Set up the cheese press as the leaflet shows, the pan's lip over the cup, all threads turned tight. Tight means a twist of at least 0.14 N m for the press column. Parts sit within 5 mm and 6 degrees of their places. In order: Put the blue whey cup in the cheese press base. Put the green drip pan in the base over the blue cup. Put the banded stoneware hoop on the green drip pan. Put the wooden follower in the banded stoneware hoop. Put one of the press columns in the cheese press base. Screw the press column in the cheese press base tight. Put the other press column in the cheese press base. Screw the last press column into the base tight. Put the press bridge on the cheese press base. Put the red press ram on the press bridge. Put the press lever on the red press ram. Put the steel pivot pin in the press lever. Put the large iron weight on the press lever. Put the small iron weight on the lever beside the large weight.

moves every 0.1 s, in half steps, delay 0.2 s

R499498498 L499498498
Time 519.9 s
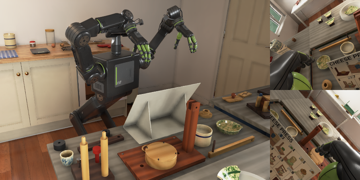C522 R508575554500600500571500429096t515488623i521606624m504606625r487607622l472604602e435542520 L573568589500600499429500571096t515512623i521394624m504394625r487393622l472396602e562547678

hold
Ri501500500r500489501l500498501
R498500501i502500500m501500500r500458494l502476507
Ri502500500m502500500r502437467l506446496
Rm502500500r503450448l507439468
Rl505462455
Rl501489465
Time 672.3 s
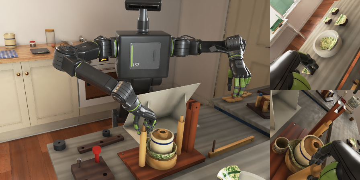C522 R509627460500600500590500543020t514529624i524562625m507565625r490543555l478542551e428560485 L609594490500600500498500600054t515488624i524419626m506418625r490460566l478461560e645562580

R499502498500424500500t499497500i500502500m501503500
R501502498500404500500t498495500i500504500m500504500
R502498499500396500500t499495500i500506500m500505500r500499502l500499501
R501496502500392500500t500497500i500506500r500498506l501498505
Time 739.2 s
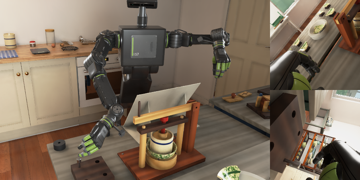C522 R444649454415550482521500402020t515523624i515572625m506544575r490540566l479539559e449579540 L611594548499600500497500600032t515476624i524430625m507429625r490460566l479461559e646562639

hold
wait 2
L496498501
R497496503 L494498502
L494498502
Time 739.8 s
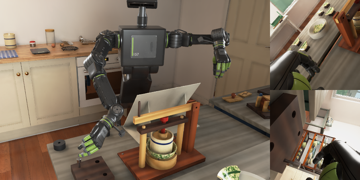C522 R444649454415550482521500402020t515523624i515572625m506544575r490540566l479539559e449579540 L611594548499600500498500600032t515476624i524430625m507429625r490460566l479461559e646562639

R496498501
hold
hold
R499508502
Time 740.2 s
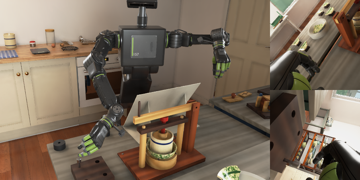C522 R444649454415550482521500402020t515523624i515572625m506544575r490540566l479539559e449579540 L611594548499600500497500600032t515476624i524430625m507429625r490460566l479461559e646562639

R497520503
R496534501501500498500
R498542501
R498536501
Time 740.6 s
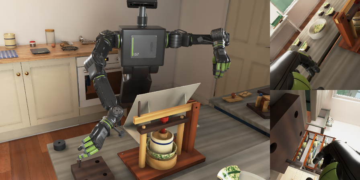C522 R444651454415550482521500402020t515523624i515572625m506544575r490540566l479539559e450581541 L611594548499600500498500600032t515476624i524430625m507429625r490460566l479461559e646562639

R499522502
R499508502
hold
hold
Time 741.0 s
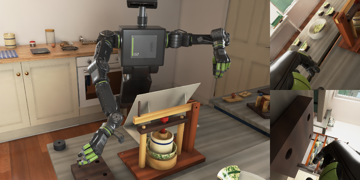C522 R444659454416551482521501402020t515523624i515572625m506544575r490540566l479539559e454588542 L611594548499600500498500600032t515476624i524430625m507429625r490460566l479461559e646562639

Rt500504500i499496500
R497498503
Ri500496500
Rt500503501i500495500
Ri500495500
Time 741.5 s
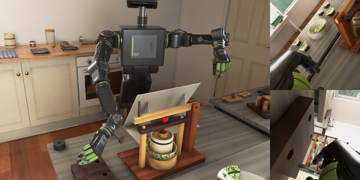C522 R444659454416551482521500402016t515526624i515569625m506544574r490540566l479539559e454588542 L611594548499600500498500600032t515476624i524430625m507429625r490460566l479461559e646562639

Rt500503500i500495500
Rt500505500i501495500
Rt500505500i501495500
Rt500504500i501495500
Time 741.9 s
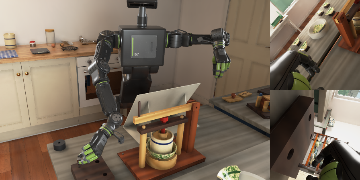C522 R444659454416551482521500402011t515528625i515564625m506544574r490540566l479539559e454588542 L611594548499600500498500600032t515476624i524430625m507429625r490460566l479461559e646562639

Rt500501500i500499500
Rt501508497i501492497m500500499r500500499
Rt501515495i502486494m500500497r500500497l500500498
R499496502t502519494i503482493l501500497
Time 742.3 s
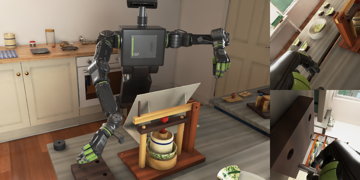C522 R444659454416551482521500402006t515531625i516561626m506544575r490540566l479539559e454588542 L611594548499600500498500600032t515476624i524430625m507429625r490460566l479461559e646562639

R499486502m500500497r500500497
R499474502m500500497r500500497l501501497
R506456506499504496500t501517494m500500497r500500497
R518440511499508490500m500500497r500500497l500500498
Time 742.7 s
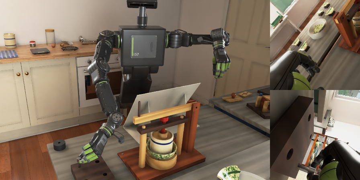C522 R444658454416551482521500402004t516533624i517560625m506544571r490540563l479539556e453585542 L611594548499600500498500600032t515476624i524430625m507429625r490460566l479461559e646562639

R538430522495516478500m500500497r500500497l500500498
R558430532495524470500
R574432542493532462500t503517494m500500497r500501497l500501498
R584434548493536456500
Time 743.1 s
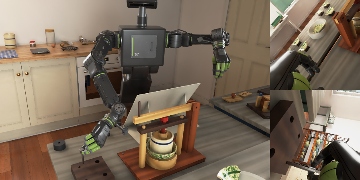C522 R451645457421560488512496401004t515534624i517560625m506544567r491540559l479540553e448573540 L611594548499600500498500600032t515476624i524430625m507429625r490460566l479461559e646562639

R586436549492538454500m500500497
R587436551492538454500m500501498r499501499l500501499
R587438551492538454500
R587438551492538454500
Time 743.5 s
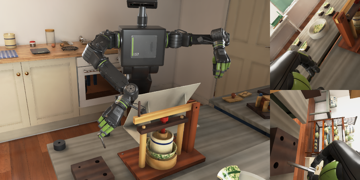C522 R467634467439579500488491401004t515534624i517560625m506544565r491541557l479541552e448565539 L611594548499600500498500600032t515476624i524430625m507429625r490460566l479461559e646562639

R587442553494538454500m500500499r500502499
R588444555494538454500
R590454556492538454500
R592466555493536456500
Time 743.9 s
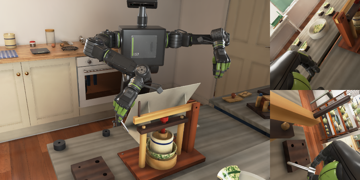C522 R488621478471595508459495409004t515534624i517560625m506545563r490542556l478542551e449559539 L611594548499600500498500600032t515476624i524430625m507429625r490460566l479461559e646562639

R595478559493536456500
R596486561492538454500
R596490561492538454500
R597492562492536454500
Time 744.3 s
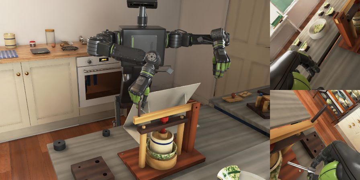C522 R510613490507600505436508424004t515534624i517560625m506545562r490543556l478542551e453558539 L611594548499600500498500600032t515476624i524430625m507429625r490460566l479461559e646562639

R597492562492536454500
R597494562492536454500
R588494557492534459500
R578494549493530464500
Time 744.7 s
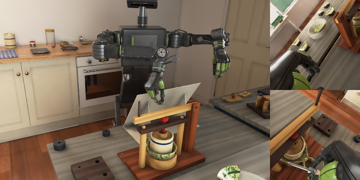C522 R533612503540591493423529443004t515534624i517560625m506545562r490543556l478542551e459562538 L611594548499600500497500600032t515476624i524430625m507429625r490460566l479461559e646562639

R555496537496522472500
R532496524497514482500
R514496510t504517494
hold
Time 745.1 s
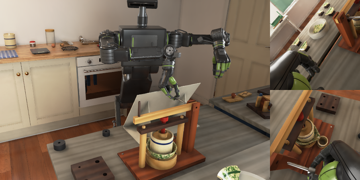C522 R552610514560576477423549459004t515534624i517560625m506545562r490543556l478542551e469568539 L611594548499600500497500600032t515476624i524430625m507429625r490460566l479461559e646562638

R496498501499500498500
hold
hold
R499498502
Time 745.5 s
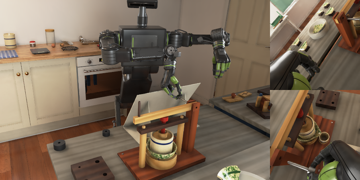C522 R553610515562575476423550460004t516534624i517560625m506545562r490543556l478542551e469568539 L611594548499600500498500600032t515476624i524430625m507429625r490460566l479461559e646562638

R499498498
R501498496
R500498494499498498500
R500498492
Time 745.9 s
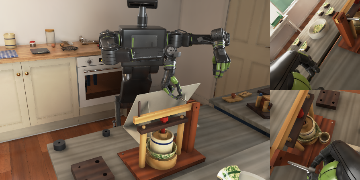C522 R554610514562575476423550460004t516534624i517560625m506545562r490543556l478542551e469568539 L611594548499600500498500600032t515476624i524430625m507429625r490460566l479461559e646562639

R499498490498498499500e504506501
R500498492e502510501
R500498492e504502501
R501498491498498501500e504500501
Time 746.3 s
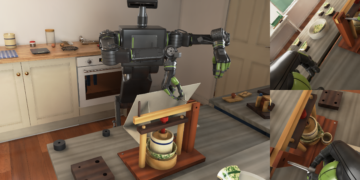C522 R554610512563574476425551458004t516534624i517560625m506545562r490543556l478542551e469568539 L611594548499600500498500600032t515476624i524430625m507429625r490460566l479461559e646562639

R502496493
R501496496499500498500
R501496496
R499498496
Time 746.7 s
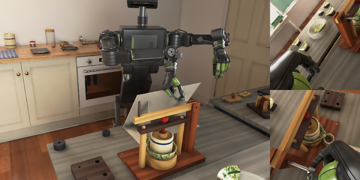C522 R555610510563574476425550457004t516534624i517560625m506545562r490543556l478542551e470569539 L611594548499600500497500600032t515476624i524430625m507429625r490460566l479461559e646562639

R499498498
R499498498
R501498496
R502498493
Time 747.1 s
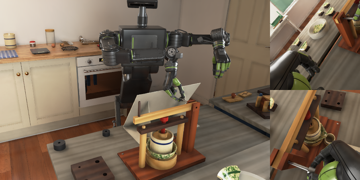C522 R556610509563573476425551457004t516534624i517560625m506545562r490543556l478542551e470569539 L611594548499600500498500600032t515476624i524430625m507429625r490460566l479461559e646562639

R502496493
R502496493
R501498496
R499498498
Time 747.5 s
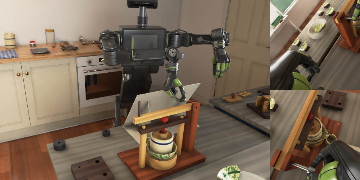C522 R557610507563574476425551457004t516534624i517560625m506545562r490543556l478542551e471569539 L611594548499600500498500600032t515476624i524430625m507429625r490460566l479461559e646562639

R501498498
R501498496
R500496494
R502496493
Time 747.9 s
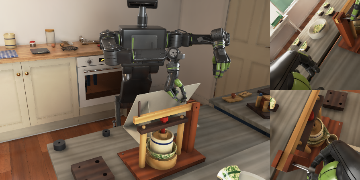C522 R557610505563573476425551457004t516534624i517560625m506545562r490543556l478542551e472569540 L611594548499600500498500600032t515476624i524430625m507429625r490460566l479461559e646562639

R502498493
R502498493
R501498491
R502498493
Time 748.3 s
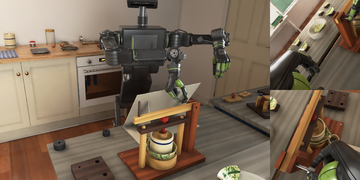C522 R558610504563573476425551457004t516534624i517560625m506545562r490543556l478542551e473569540 L611594548499600500498500600032t515476624i524430625m507429625r490460566l479461559e646562639

R502498493
R504496493
R504496493
R502498493
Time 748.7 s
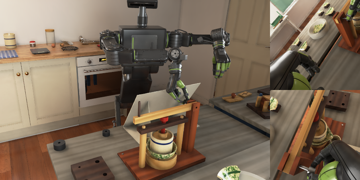C522 R559610502563573476425551457004t516534624i517560625m506545562r490543556l478542551e475568540 L611594548499600500498500600032t515476624i524430625m507429625r490460566l479461559e646562639

R502498493
R501498491
R502498493
R502498493
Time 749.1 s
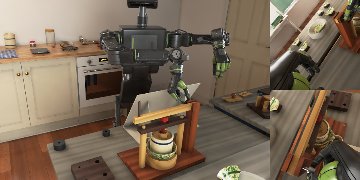C522 R561610499563573476425551457004t516534624i517560625m506545562r490543556l478542551e476568540 L611594548499600500498500600032t515476624i524430625m507429625r490460566l479461559e646562639

R502498493
R501498491
R502498493
R503498495
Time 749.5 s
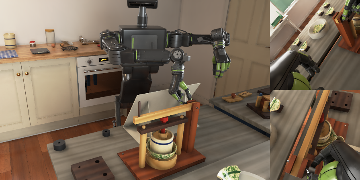C522 R562610497564573476425551457004t516534624i517560625m506545562r490543556l478542551e478568541 L611594548499600500498500600032t515476624i524430625m507429625r490460566l479461559e646562639

hold
R497498503
hold
hold
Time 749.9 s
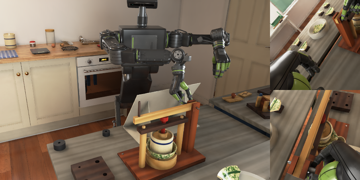C522 R562610496563573476425551457004t516534624i517560625m506545562r490543556l478542551e479568541 L611594548500600500498500600032t515476624i524430625m507429625r490460566l479461559e646562638

hold
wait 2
Rt502513496i501487496
Rt501504499i500495499
Rt500499500i500501500
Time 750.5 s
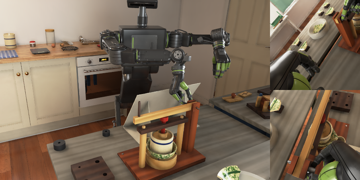C522 R562610496563573476425551457004t516534624i517560625m506545562r490543556l478542551e479568541 L611594548499600500498500600032t515476624i524430625m507429625r490460566l479461559e646562639

Rt500497500i500503500
Rt500495500i500505500
Rt500491500i500510500m500499505r500498504l500500503
R499498502i499507500m500499504l500499503
